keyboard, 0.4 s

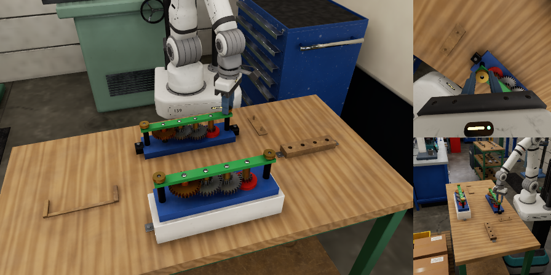R 64 608 907, 0 100 0, -44 0 -90, 29. Base. Camera 724, -1 63 78, 100 1 0

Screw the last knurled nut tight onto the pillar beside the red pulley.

> e44 x29
